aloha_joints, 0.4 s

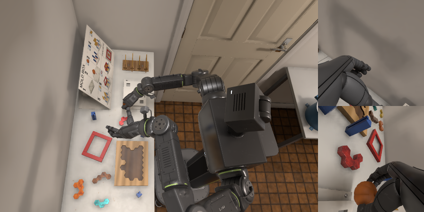R joints -20 36 7 103 55 -43 -65, 416 -373 73, 33 -28 -90, 66 75 1, 39, tips 13 12 105, 20 65 106, 5 63 105, -8 36 47, -18 35 43. L joints 128 20 -97 115 -109 69 -10, 477 -92 569, 36 -78 -52, -77 -56 31, 81, tips 13 10 103, 18 -89 104, 3 -90 105, -11 -90 102, -24 -88 86. Torso joints 919. Base. Camera 487 236 1432, -17 -39 -91, -98 14 13
[2.226, 0.341, -1.695, 2.007, -1.901, 1.201, -0.170, 1.00, 0.013, 0.010, 0.103, 0.018, -0.089, 0.104, 0.003, -0.090, 0.105, -0.011, -0.090, 0.102, -0.024, -0.088, 0.086, -0.353, 0.635, 0.128, 1.795, 0.960, -0.743, -1.127, 0.48, 0.013, 0.012, 0.105, 0.020, 0.065, 0.106, 0.005, 0.063, 0.105, -0.008, 0.036, 0.047, -0.018, 0.035, 0.043, 0.919, 0.000, 0.000, 0.000]

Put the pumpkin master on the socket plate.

[2.226, 0.342, -1.696, 2.006, -1.901, 1.201, -0.171, 1.00, 0.013, 0.010, 0.103, 0.018, -0.089, 0.104, 0.003, -0.090, 0.105, -0.011, -0.090, 0.102, -0.024, -0.088, 0.086, -0.566, 0.661, 0.348, 1.781, 1.081, -0.663, -1.153, 0.30, 0.014, 0.034, 0.100, 0.019, 0.053, 0.103, 0.005, 0.054, 0.102, -0.008, 0.036, 0.047, -0.018, 0.035, 0.043, 0.918, 0.000, 0.000, 0.000]
